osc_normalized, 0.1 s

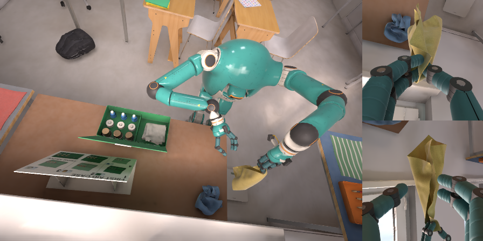R 532 -63 277, 71 56 -43, -62 78 0, 42, tips 0 -30 145, 12 29 147, -12 29 146. L 623 39 395, 27 6 -96, -22 98 0, 0, tips 0 4 147, 12 -6 147, -12 -5 148. Base. Camera 799 -416 1028, -45 11 -89, -12 98 18

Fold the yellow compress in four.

[0.007, 0.014, 0.006, -0.002, -0.002, -0.023, 0.33, 0.000, 0.000, 0.000, 0.000, 0.000, 0.000, 0.000, 0.000, 0.000, 0.017, 0.002, 0.000, -0.003, 0.002, 0.057, 1.00, 0.000, 0.000, 0.000, 0.000, 0.000, 0.000, 0.000, 0.000, 0.000, 0.000, 0.000, 0.000]
